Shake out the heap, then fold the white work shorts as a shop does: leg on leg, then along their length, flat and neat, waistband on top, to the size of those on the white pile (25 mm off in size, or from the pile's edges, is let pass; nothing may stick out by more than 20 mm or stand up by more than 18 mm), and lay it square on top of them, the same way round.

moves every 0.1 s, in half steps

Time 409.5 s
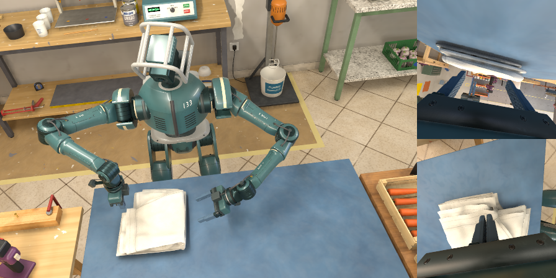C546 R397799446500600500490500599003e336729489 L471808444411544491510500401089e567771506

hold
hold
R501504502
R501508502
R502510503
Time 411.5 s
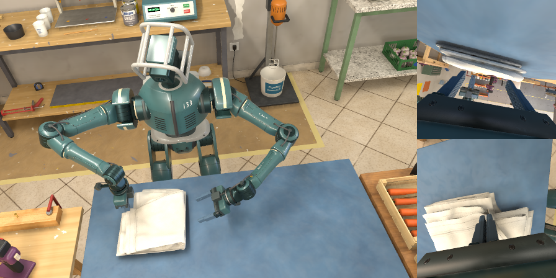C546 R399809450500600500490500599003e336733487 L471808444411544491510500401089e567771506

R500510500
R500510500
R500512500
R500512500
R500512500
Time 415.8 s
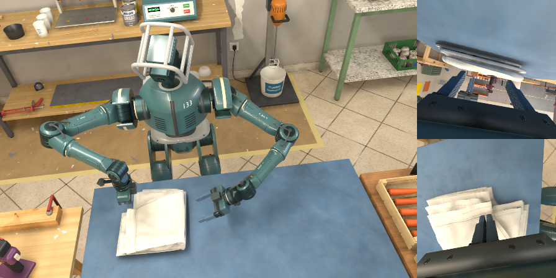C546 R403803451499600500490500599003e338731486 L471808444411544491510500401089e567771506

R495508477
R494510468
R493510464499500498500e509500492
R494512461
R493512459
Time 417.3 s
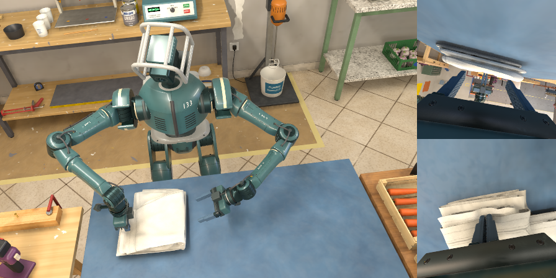C546 R400818432500600500490500599003e344738478 L471808444411544491510500401089e567771506

hold
hold
R498494501
R498478501
R500464500e499478506
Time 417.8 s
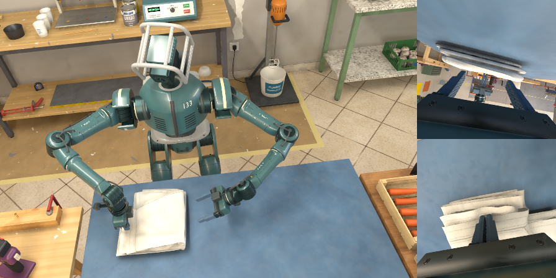C546 R399816432501600500490500599003e344738479 L471808444411544491510500401089e567771506

R502458503
R514464517
R527474535
R543484553
R555492567
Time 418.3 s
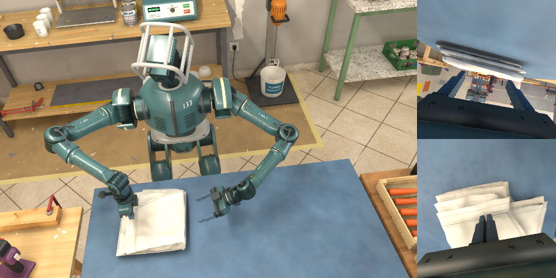C546 R405808439500600500490500599003e344733480 L471808444411544491510500401089e567771506

R562498574
R561502573
R554508565e530486483
R545514555
R529516538
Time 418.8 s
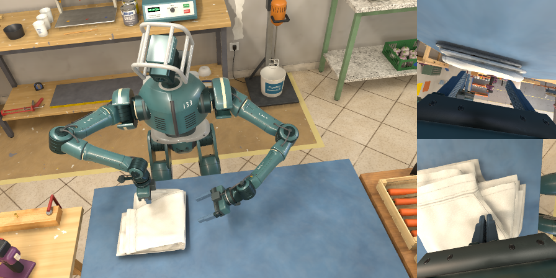C546 R421809459500600500490500599003e351729476 L471808444411544491510500401089e567771506

R517518522
R506524510
R501532502
R500530500
R499524498
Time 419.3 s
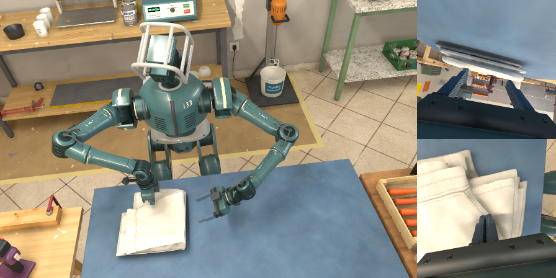C546 R422816461500600500490500599003e353733474 L471808444411544491510500401089e567771506

R500518500
R500512500
R500508500
R500506500
R500494500
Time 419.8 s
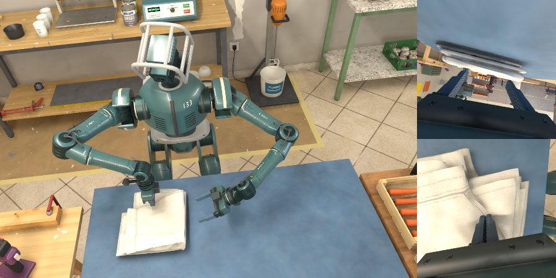C546 R422817461500600500490500599003e353734473 L471808444411544491510500401089e567771506

R500480500
R501468502
R505462504
R518470510
R531480516
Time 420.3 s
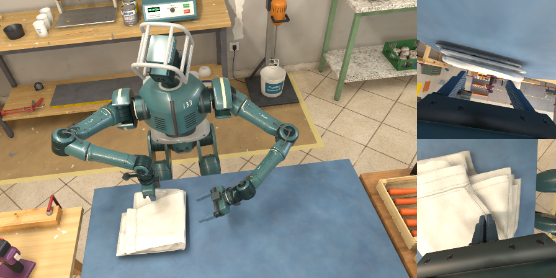C546 R425810462500600500490500599003e353730474 L471808444411544491510500401089e567771506

R536498520
R535512518e534494483
R524524511
R510530505
R504532502
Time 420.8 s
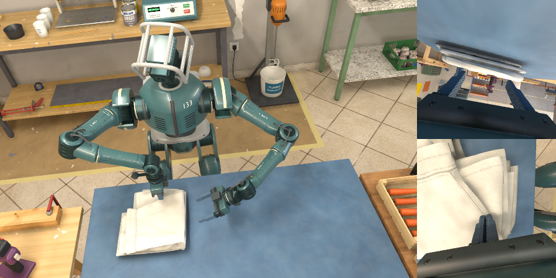C546 R431814466500600500490500599003e361731470 L471808444411544491510500401089e567771506

R500526500
R500518500
R500514500
hold
hold
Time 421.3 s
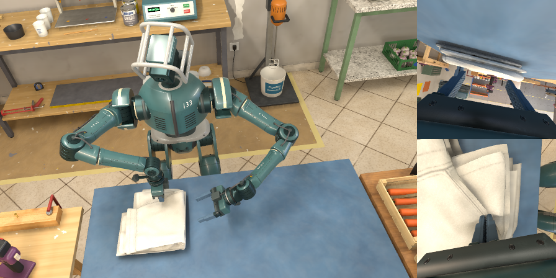C546 R431818466500600500490500599003e362733469 L471808444411544491510500401089e567771506

R498494501
R498478501
R503468501
R507462503
R517468508
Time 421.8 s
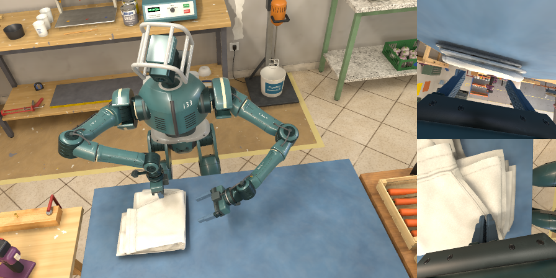C546 R432811466500600500490500599003e361730470 L471808444411544491510500401089e567771506

R528480513
R534496516
R533506514
R523506509
R509504503
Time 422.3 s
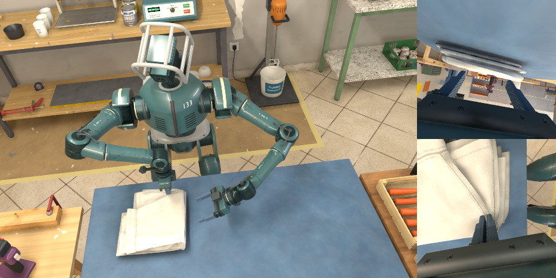C546 R440810470500600500490500599003e368729468 L471808444411544491510500401089e567771506

R503502501
hold
hold
R505510504e508500497
R508518505e516502495
R507524503
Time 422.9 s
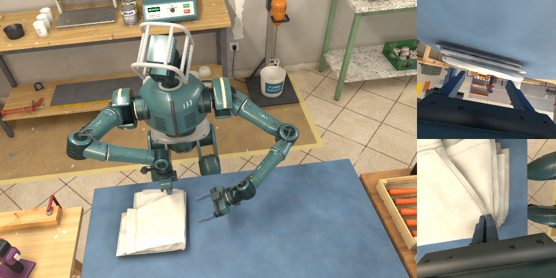C546 R441812470500600500490500599003e370729467 L471808444411544491510500401089e567770506

R503528501
R500526500
R500520500
R500512500
R499508498
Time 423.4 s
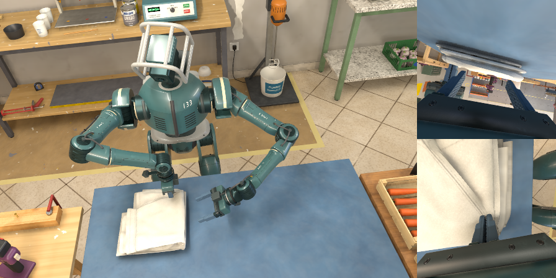C546 R441818470500600500490500599003e372732466 L471808444411544491510500401089e567770506

hold
R500504500
R500492500
R500480500
R500468500
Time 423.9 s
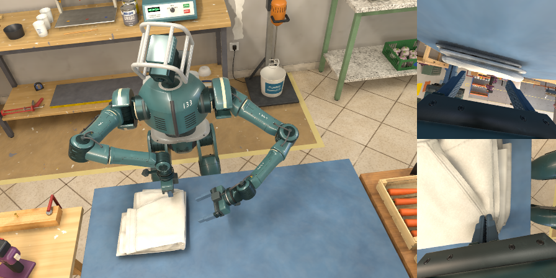C546 R441815470500600500490500599003e371731466 L471808444411544491510500401089e567771506

R499462498
R502464485
R506468465
R508476442
R510482423
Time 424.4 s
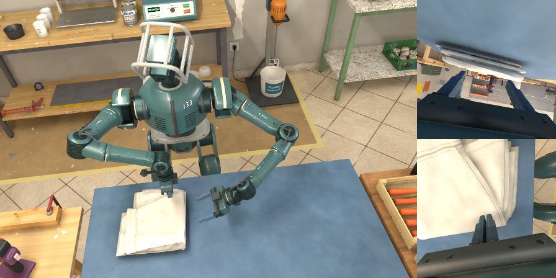C546 R442806461500600500490500599003e370728467 L471808444411544491510500401089e567770506

R514488410e520502494
R515494405
R516496402
R515498400
R514502403
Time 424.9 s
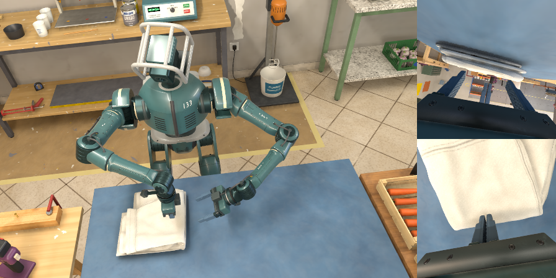C546 R447805434500600501490499599003e378732465 L471808444411544491510500401089e567771506

R513508406
R513510416
R510512427
R508514445
R505520463
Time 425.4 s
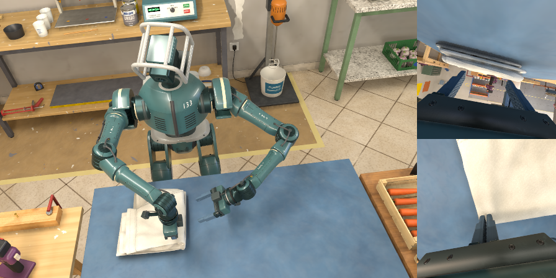C546 R449808415500600500490500599003e391739462 L471808444411544491510500401089e567771506

R503526482
R503530493
R501530497500500500500
R500528500
R500522500
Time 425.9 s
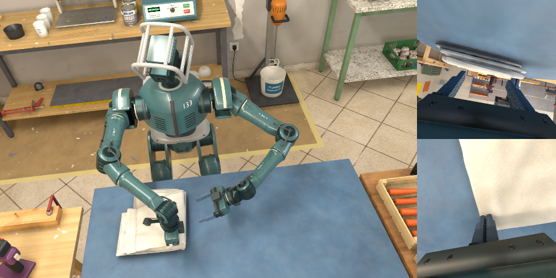C546 R450815413501600500489500599003e393744461 L471808444411544491510500401089e567771506

R500520500
R500518500
R500516500
R500516500
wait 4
R498512501
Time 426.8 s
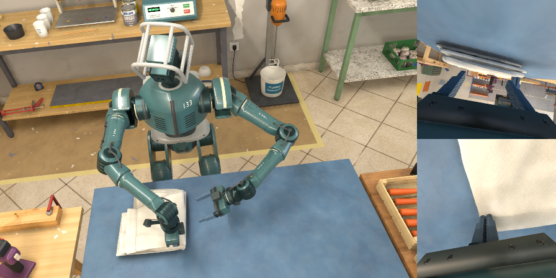C546 R450817413501600500489500599004e394745461 L471808444411544491510500401089e567771506

R499508503
R500502500
R500496500
R501488502
R498482501
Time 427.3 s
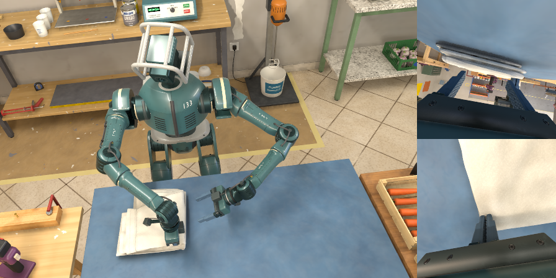C546 R450815413500600500489500599003e393744461 L471808444411544491510500401089e567771506

R500480500
R500478500501500502500
R500476500
R500476500
R497476499
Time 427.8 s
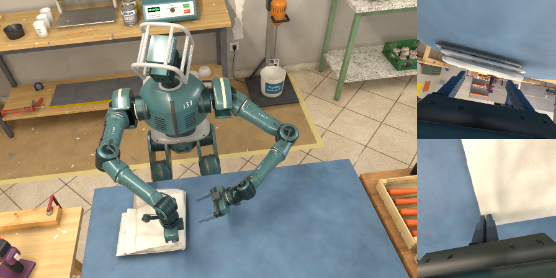C546 R450809413500600500489500599003e393741462 L471808444411544491510500401089e567771506

R494474499
R489474498
R489474498
R492480498
R494486499
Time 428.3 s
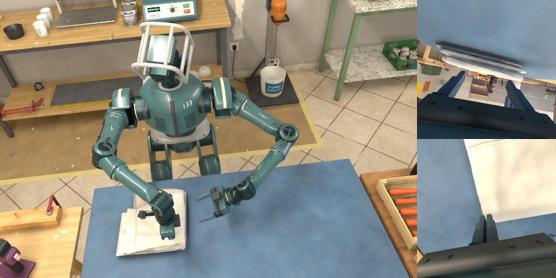C546 R447802413500600500490500599003e391738462 L471808444411544491510500401089e567771506

hold
R499498498
hold
hold
R497498507498500501504
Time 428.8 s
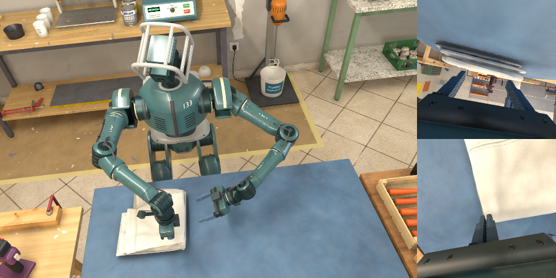C546 R447802412500600500490499599003e391738462 L471808444411544491510500401089e567771506

R491496513498500501506
R482492524e468476506
R475488535500500500506e455476508
R470484543e445478511
R469486548500500500505e443476515
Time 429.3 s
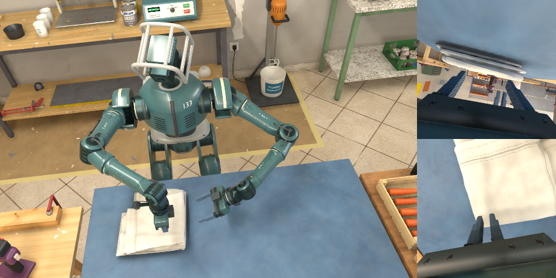C546 R441799421499600499490501599019e381733464 L471808444411544491510500401089e567771506

R467486552
R468486554502500499505
R468490554
R469492555500500500505
R469496555
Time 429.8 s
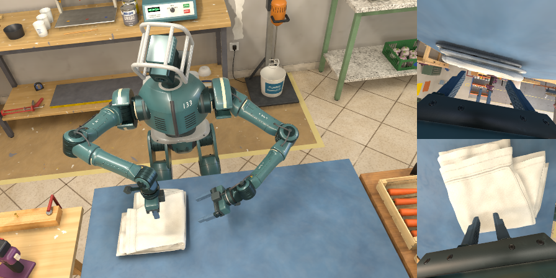C546 R432796436500600499489501599030e366728469 L471808444411544491510500401089e567771506

R468496558500500500506
R468500558
R468500558501500502506
R471502562
R471502562502500499506e462492527
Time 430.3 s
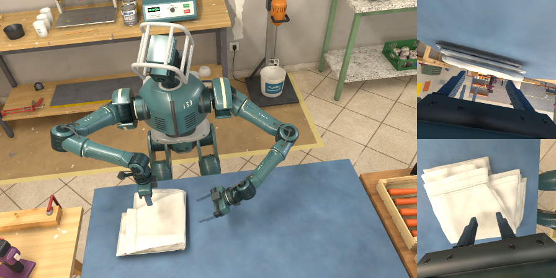C546 R424796451499600499489501599042e354726475 L471808444411544491510500401089e567771506

R471502562
R470504564500500500506
R471506566
R473506565501500502505
R475508561
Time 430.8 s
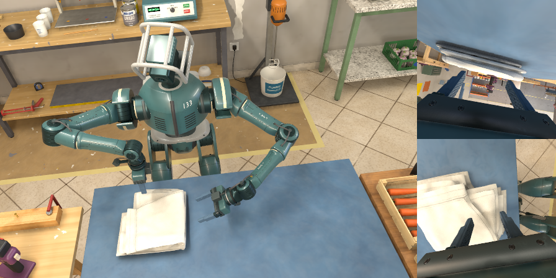C546 R416797471500600499489501599059e343726483 L471808444411544491510500401089e567771506

R477508553
R484506539
R491504523
R497502509
hold
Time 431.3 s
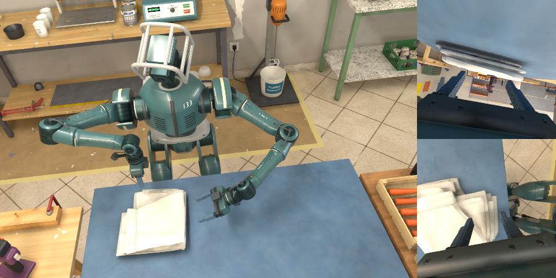C546 R412798478500600499489501599059e339727486 L471808444411544491510500401089e567771506

hold
R498500501502502499500 L500498500
R496500500501504497500e494498509 L497496499
R491500501502508496500e485500514 L494494499501500497500
R488500500504514495500 L491492501501500494500
R484500501506518491500 L488488500500500493500
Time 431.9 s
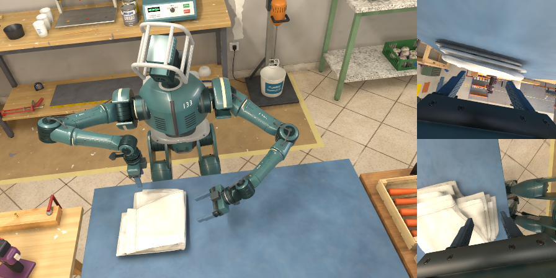C546 R411798478502600501496499600059e336728489 L470807444412546491510500401089e567769505

R481502500507522488500 L485484498500500493497
R477502501509524487500 L480484499502500492500
R474500500509528487497 L477484498502500492500
R476500499509530487500 L477482498501500490500
R477502501510530486500 L476484496501500490497
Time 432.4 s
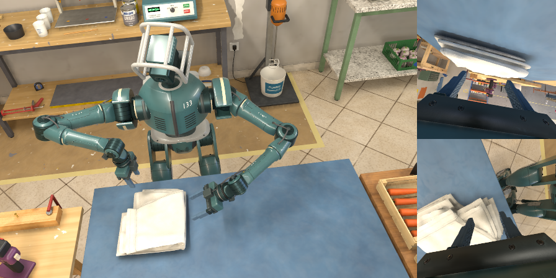C546 R405798478515599507520490598056e326735500 L465802443416553491510500401086e564763500

R477502501510530486500 L473486496501500490500
R478500500510530486500 L472486497501500490500
R481500500510530486500 L472488497501500490500
R483502499510530486500 L472490497501500490497
R483502499510530486497 L471492495501500490500
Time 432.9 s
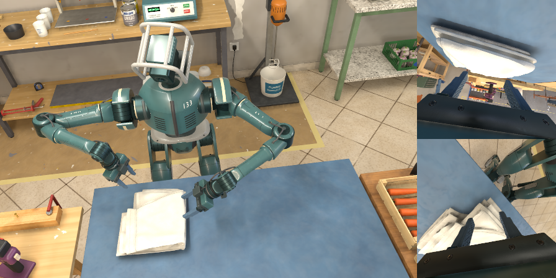C546 R399798478531595510544477587056e319743513 L457799442421561492510500401080e559757493

R486500500509530485500 L471492495501500490500
R488500500507530486500 L469492496501500490500
R488502500510530486500 L468494494501500490497
R490502499510530486500 L468496494501500490500
R492502498510530486500 L466496496501500490500
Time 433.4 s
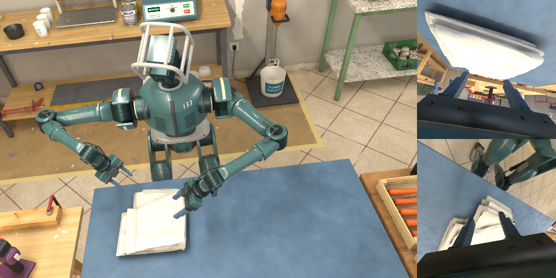C546 R396799478546589507563462568053e315749526 L448797441427568492510500401077e551751486

R494502499510530486500 L465496494501500490500
R497502499510530486497 L466500496502500492497
R500502500510530486500 L465500494502500492500
R502502499507530486500 L463500495501500490500
R502504499507528486500e502518532 L462502493501500490500
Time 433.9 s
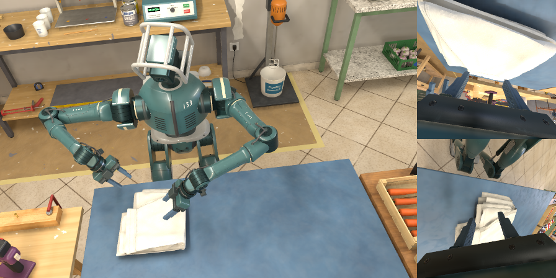C546 R395799478557582501573449546050e314753535 L440796439433574493510500401074e540746479

R503508501509526487497 L461504494501500490496
R503510501509526487500 L460506493500500493500
R503514501509528487500 L458506494500500493500
R503516501509528487500e503518534 L457508492502500492500
R501518502509526487497 L456510490499500491496
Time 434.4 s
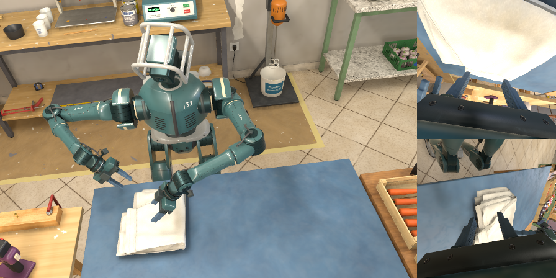C546 R396802478566574490575436519047e314758544 L427798437440580494510501401070e526743474

R503520501509526487500 L453512490499500491500
R504522502509528487500 L451512491502500492500
R504524502509528487500 L451514491502500492500
R504524502509526487500e502492522 L450516492500500493496
R505526504509526487500e501482516 L449516490500500493500
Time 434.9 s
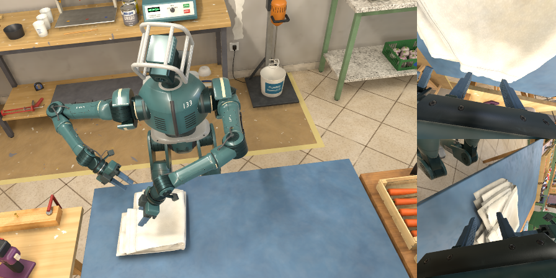C546 R397809478571567478568427495044e315759551 L414802435446584495510501400062e509744471

R505528504507526488497e500480512 L449516487499500491500
R505526504507524488500e500482507 L453516490500500493500
R504522502506520491500e499482498 L457514492500498493500
R506518501505516492500e498486494 L467512493
R504514502504512495500e499488491 L475510495500500496497
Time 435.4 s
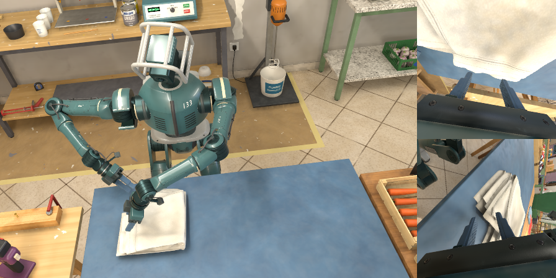C546 R398815479571562467558422477041e315754552 L402806432452588495510500401062e492747472

R503510501502508496500e499490491 L482508495
R503504501502506496500e498492497 L489504498
R500502500 L494502499
hold
L500500500
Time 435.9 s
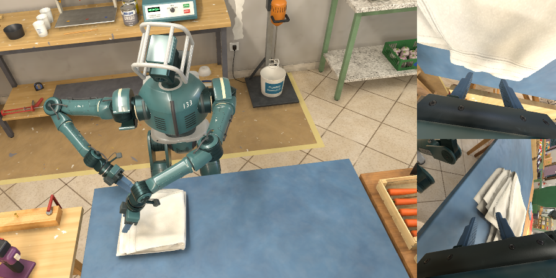C546 R398817479571561465555421473041e315752551 L399807431453588495510500401059e488748473

hold
hold
L500502500
L500504500
L500506500
L500510500
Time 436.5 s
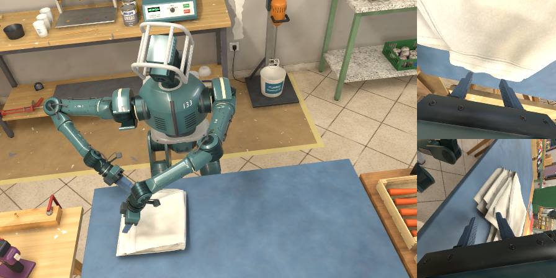C546 R398817479571561465555421473041e315752551 L399808431453588495510500401059e488748473

L500512500
L500512500
L499510498
L499510498
L500510500
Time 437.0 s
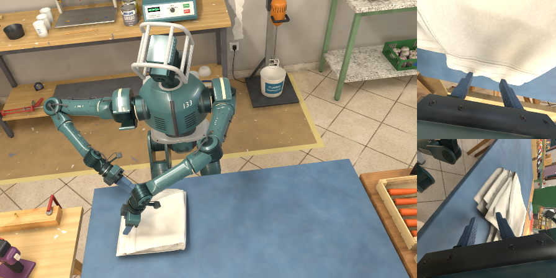C546 R398817479571561465555421473041e315752551 L399811431453588495510500401059e487750473

L500512500
L500512500
L498512501
L498510501
L500510500
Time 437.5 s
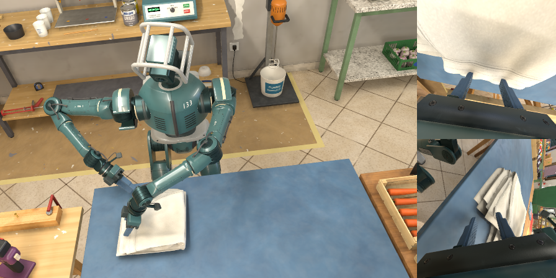C546 R398817479571561465555421473041e315752551 L399814431453588495510500401059e487752473

L500512500
L500512500
L500512500
L500514500
L500500500
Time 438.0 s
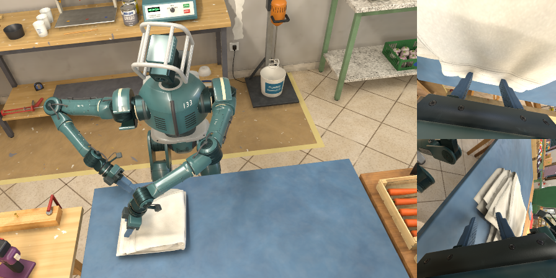C546 R398816479571561465555421473041e315752551 L399816431453588495510500401059e487753474

hold
hold
hold
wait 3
R502500499
R502500496500500500503
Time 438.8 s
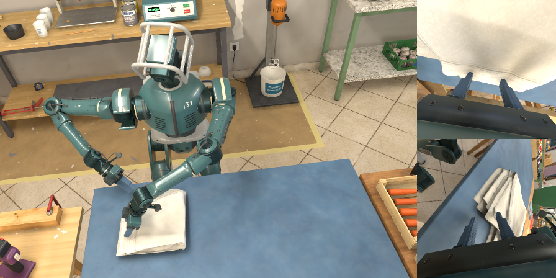C546 R398817479571561465555421473041e315752551 L399815431453588495510500401059e487753474

R506502494
R507502493
R507502493
R506500491
R509500492
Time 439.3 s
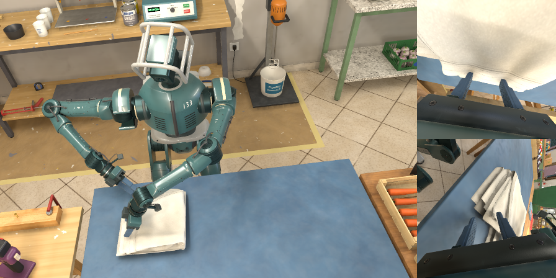C546 R400817477571561465555421473044e314752547 L399815431453588495510500401059e487753474

R509502492500500500503
R508502495
R508500495
R510500494
R510500494
